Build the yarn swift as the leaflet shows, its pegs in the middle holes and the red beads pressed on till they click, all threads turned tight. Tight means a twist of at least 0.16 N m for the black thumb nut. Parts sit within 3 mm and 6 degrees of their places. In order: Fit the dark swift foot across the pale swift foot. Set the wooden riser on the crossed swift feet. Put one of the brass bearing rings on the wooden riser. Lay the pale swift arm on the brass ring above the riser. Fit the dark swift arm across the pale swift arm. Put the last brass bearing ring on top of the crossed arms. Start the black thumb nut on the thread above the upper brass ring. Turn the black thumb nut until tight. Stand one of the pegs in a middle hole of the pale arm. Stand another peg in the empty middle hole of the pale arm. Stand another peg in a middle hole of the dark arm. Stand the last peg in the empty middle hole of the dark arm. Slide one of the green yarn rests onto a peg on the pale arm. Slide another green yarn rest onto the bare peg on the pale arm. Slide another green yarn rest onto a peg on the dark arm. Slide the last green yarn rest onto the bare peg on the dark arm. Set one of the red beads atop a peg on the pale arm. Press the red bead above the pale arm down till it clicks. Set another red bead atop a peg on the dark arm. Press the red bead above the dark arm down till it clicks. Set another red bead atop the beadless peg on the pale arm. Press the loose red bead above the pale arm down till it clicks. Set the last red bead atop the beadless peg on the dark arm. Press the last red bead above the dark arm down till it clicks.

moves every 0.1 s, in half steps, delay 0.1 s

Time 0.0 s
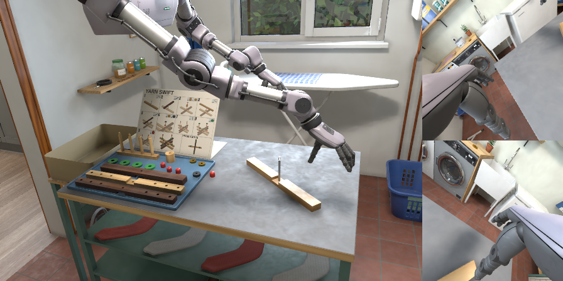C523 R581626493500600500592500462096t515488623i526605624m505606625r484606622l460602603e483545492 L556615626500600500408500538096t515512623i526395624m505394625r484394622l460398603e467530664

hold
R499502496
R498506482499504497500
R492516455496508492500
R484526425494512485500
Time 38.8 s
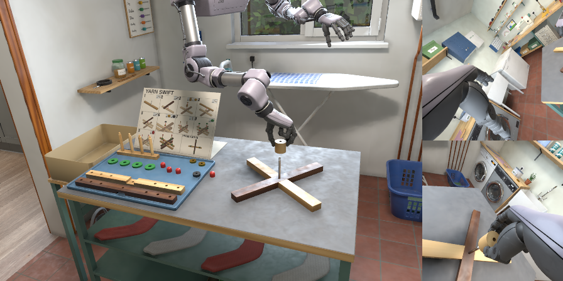C523 R549624531500600499599500512029t515525624i522568625m505570625r488542556l472539551e477566589 L631558647532591473474536590096t515512623i526395624m505394625r484394622l460398603e586523760

hold
R500500500
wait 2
R497514501
R497526503
R497530503
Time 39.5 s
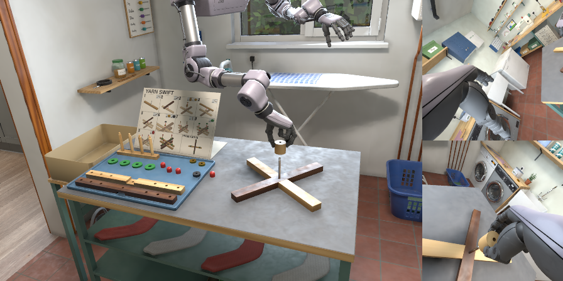C523 R548626531500600499599500513029t515525624i522568625m505570625r488542556l472539551e477566589 L631558647532591473474536590096t515512623i526395624m505394625r484394622l460398603e586523760

R500522500
R500520500
R500518500
hold
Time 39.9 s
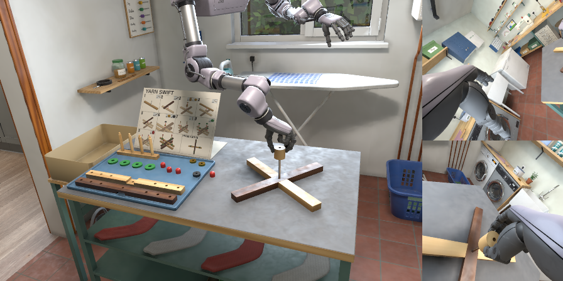C523 R548631531500600499599500513029t515525624i522568625m505570625r488542556l472539551e478566589 L631558647532591473474536590096t515512623i526395624m505394625r484394622l460398603e586523760

hold
R500500500
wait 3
R500506500
R500510500
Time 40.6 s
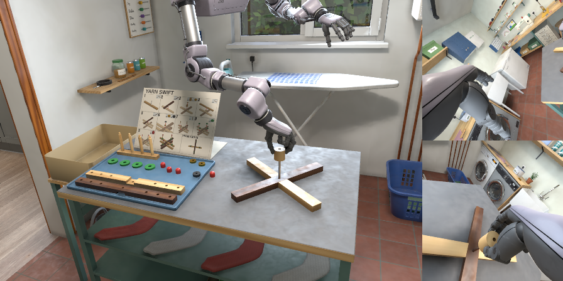C523 R548631531500600499599500513029t515525624i522568625m505570625r488542556l472539551e478566589 L631558647532591473474536590096t515512623i526395624m505394625r484394622l460398603e586523760

R500512500
R500512500
hold
hold
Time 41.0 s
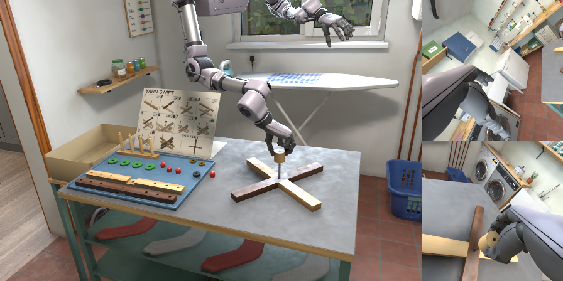C523 R548633531500600499599500513029t515525624i522568625m505570625r488542556l472539551e479566589 L631558647532591473474536590096t515512623i526395624m505394625r484394622l460398603e586523760

hold
R500518500
R500538500
R500550500
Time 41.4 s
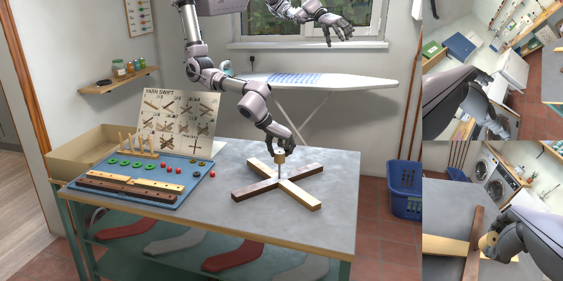C523 R548635531500600499599500513029t515525624i522568625m505570625r488542556l472539551e479566589 L631558647532591473474536590096t515512623i526395624m505394625r484394622l460398603e586523760

R500550500
R500550500
R500546500
R500536500
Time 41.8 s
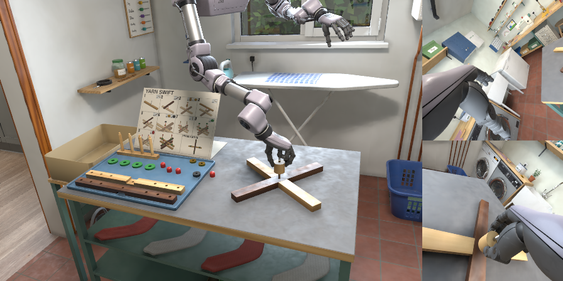C523 R548645531500600499599500513029t515525624i522568625m505570625r488542556l472539551e483565586 L631558647532591473474536590096t515512623i526395624m505394625r484394622l460398603e586523760

R500526500
R500514500
hold
hold
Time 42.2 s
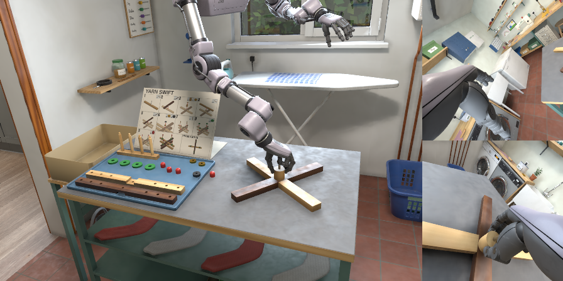C523 R548652531500600499599500513029t515525624i522568625m505570625r488542556l472539551e486563584 L631558647532591473474536590096t515512623i526395624m505394625r484394622l460398603e586523760

Rt503520494i499490497m500489496r500501500l500501500
Rt501507499i500496499m500496499
Rt500499500i500501500m500501500r500499500l500499500
Rr500499500l500499500
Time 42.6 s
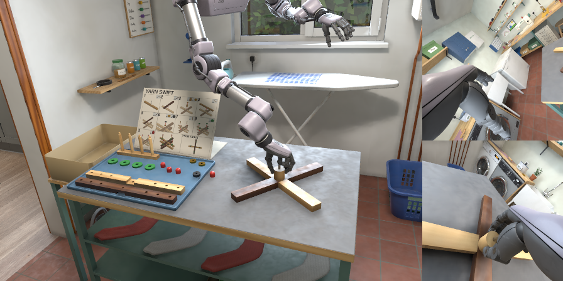C523 R548652531500600499599500513031t515523624i522569625m505570625r488543556l472540551e486563584 L631558647532591473474536590096t515512623i526395624m505394625r484394622l460398603e586523760

Ri500501500m500501500
Rt500500499i500501500m500501500
Rt500498500i500503500m500503500
Rt500493500i501506500m500507500r500499503l500499502
Rt500492500i501508500m500508500r500499505l500499505
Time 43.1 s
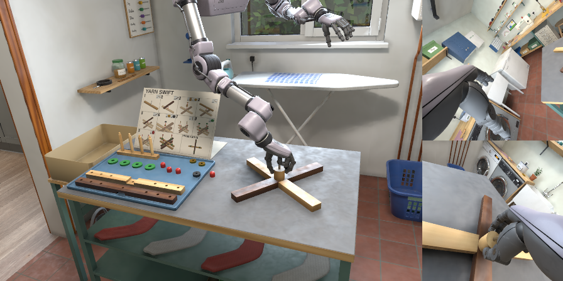C523 R548652531500600499599500513035t515522624i523571625m505573625r488542556l472539551e486563584 L631558647532591473474536590096t515512623i526395624m505394625r484394622l460398603e586523760

Rt500494500m500504500r500499507l500498505
Rr500499506l500499505
Rr500500504
R500498500r500500502l500500502
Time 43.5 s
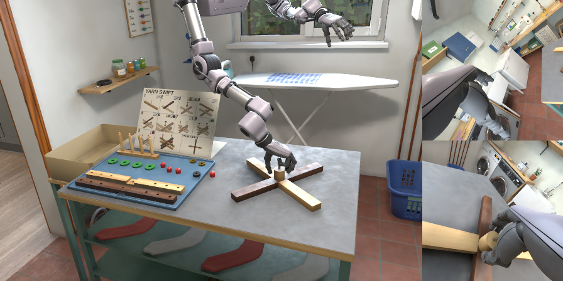C523 R548652531500600499599500513050t515514624i523579625m505580625r489540563l473537557e486563584 L631558647532591473474536590096t515512623i526395624m505394625r484394622l460398603e586523760

R500486500r500500501
R500472500r500500501l500500501
R500460500
R500454500
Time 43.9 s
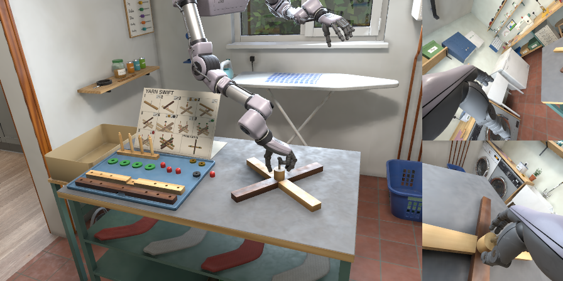C523 R548649531500600499599500513050t515514624i523579625m505579625r489540565l473537559e485564585 L631558647532591473474536590096t515512623i526395624m505394625r484394622l460398603e586523760

R500456500
R500466500
R500480500
hold
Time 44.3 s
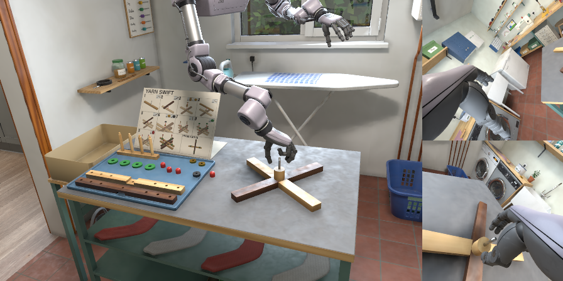C523 R548640531500600499599500513050t515514624i523579625m505579625r489540566l473537559e481565588 L631558647532591473474536590096t515512623i526395624m505394625r484394622l460398603e586523760

hold
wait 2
Rt500498501i500504501m500495498
Rt500490502i501512502m500482489
Rt500481501i502520501m500470471
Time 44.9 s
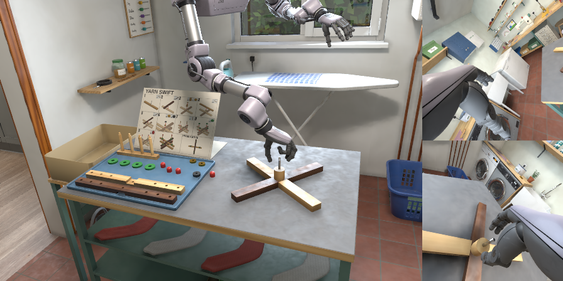C523 R548639531500600499599500513051t515513624i523580625m505578625r489540566l473537559e481566588 L631558647532591473474536590096t515512623i526395624m505394625r484394622l460398603e586523760

Rt500479498i502520498m500472459
Rt500485497m500486466
Rm500496481
Rm500499492
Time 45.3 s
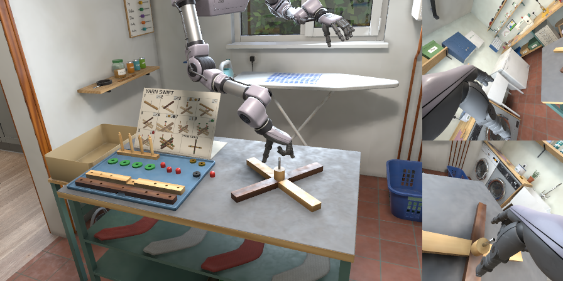C523 R548639531500600499599500513068t515490624i526602626m505544582r489540566l473537559e481566588 L631558647532591473474536590096t515512623i526395624m505394625r484394622l460398603e586523760

hold
R497500501t500502500i500499500
R482492511t500505501i499495500
R461484522500504500500t500508501i499493500
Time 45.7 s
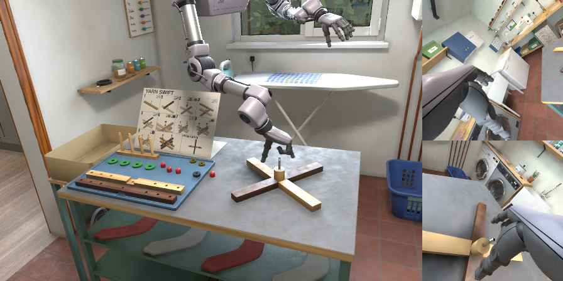C523 R548639531500600499599500513069t515488623i526601626m505544574r489540566l473537559e481566588 L631558647532591473474536590096t515512623i526395624m505394625r484394622l460398603e586523760

R435484535500506500500t500510501i499494499
R417486545500508500500t500510500
R408492551500508500500t500510495i499495496
R406498552503510499500t500510490i499492492
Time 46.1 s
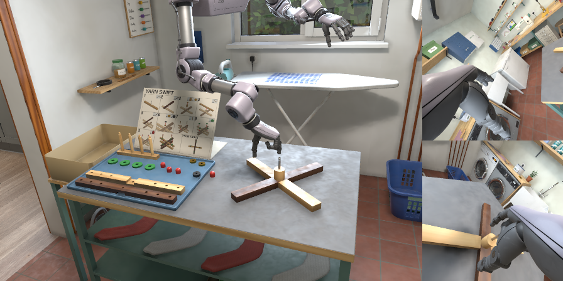C523 R539636537500600499600500510054t515498624i525592626m505543574r489540566l473537559e466568596 L631558647532591473474536590096t515512623i526395624m505394625r484394622l460398603e587523760

R403506553503510499500t500510487i499491489
R404514552502508501500t500510489i499491488
R406526552500508500500t500504494i499491492
R408534551500508500500t501504497i500496496
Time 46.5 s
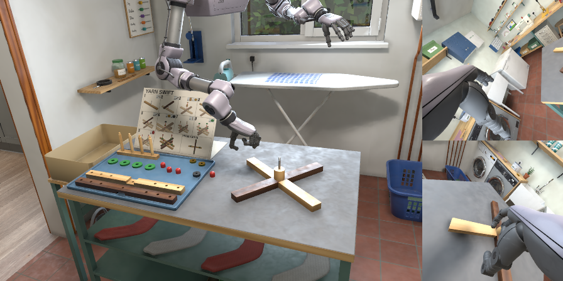C523 R517637549500600500600500502032t515514611i524579614m505543574r489540566l473537560e444566606 L631558647532591472474536590096t515512623i526395624m505394625r484394622l460398603e587523760

R408538551500510500500t500501500i500501500
R409538549502510501500t500503500i500499500
R409538549502508501500
R412538548500508500500
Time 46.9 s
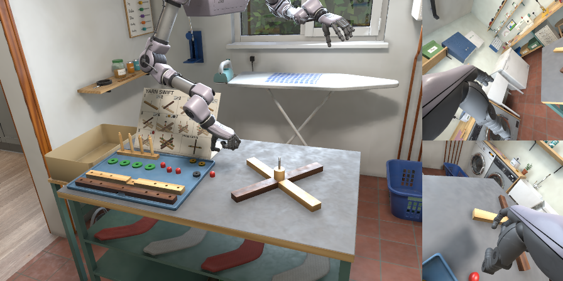C523 R498644559500600500600500495027t515518609i524576610m505543574r489540566l473537560e427559613 L631558647532591473474536590096t515512623i526395624m505394625r484394622l460398603e587523760

R413536548500508500500
R414536547500508500500
R430528537500508500500
R450520527
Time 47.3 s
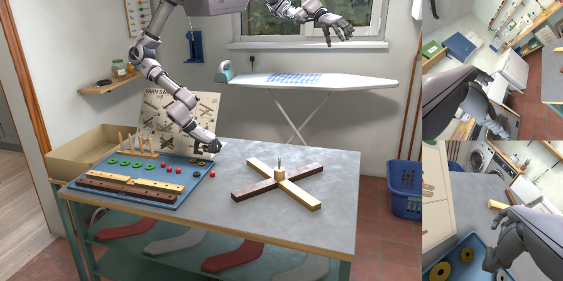C523 R479652569500600500599500490025t515519609i523574610m505543574r489540566l473537560e416552618 L631558647532591473474536590096t515512623i526395624m505394625r484394622l460398603e586523760

R476512515
hold
hold
hold
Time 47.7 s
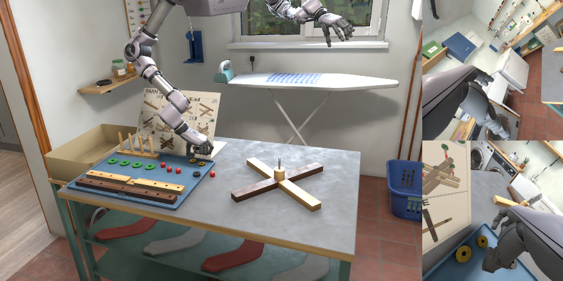C523 R473655573500600500599500488025t515519609i523574610m505543574r489540566l473537560e413549619 L631558647532591473474536590096t515512623i526395624m505394625r484394622l460398603e586523760

hold
R500500500500502500500
hold
hold
hold
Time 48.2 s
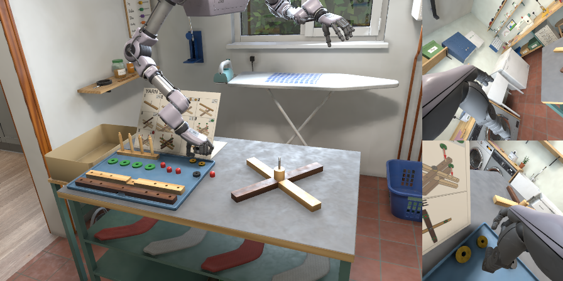C523 R473655573500600500599500487025t515519609i523574610m505543574r489540566l473537560e414549619 L631558647532591473474536590096t515512623i526395624m505394625r484394622l460398603e586523760

R502504501500494500500
R504510501500486500500
R506516502500482500500
R506522502502482501500
R504532501502488501500
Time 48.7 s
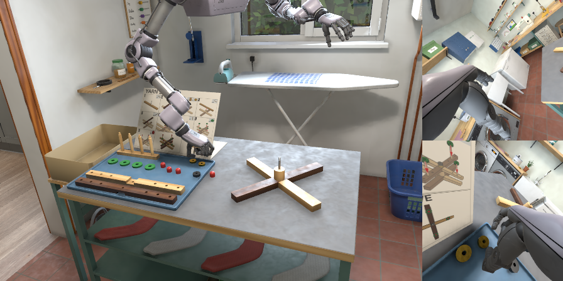C523 R473656573500600500600500495025t515519609i523574610m505543574r489540566l473537560e415551618 L631558647532591473474536590096t515512623i526395624m505394625r484394622l460398603e586523760

R502540501
R499538502
R500528500
R501514498
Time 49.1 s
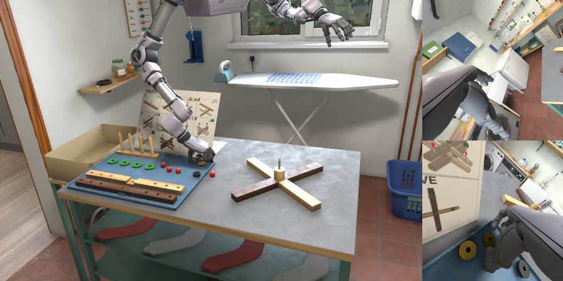C523 R474664574500600501600500500025t515519609i523574610m505543574r489540566l473537560e421555616 L631558647532591473474536590096t515512623i526395624m505394625r484394622l460398603e586523760

hold
hold
hold
Rt500503500i500496500
Rt500505500i499495500
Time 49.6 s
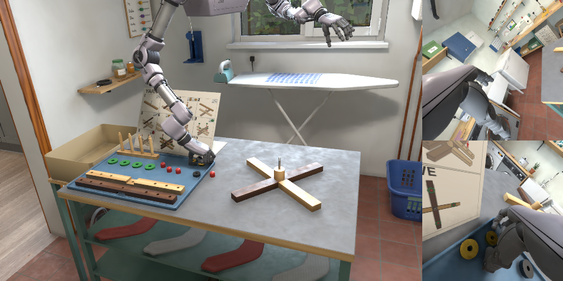C523 R474666573500600501600500500024t515519609i523574610m505543574r489540566l473537560e422556615 L631558647532591473474536590096t515512623i526395624m505394625r484394622l460398603e586523760

Ri499495500
Ri499495500
Rt500502500i499495500
Ri499495500
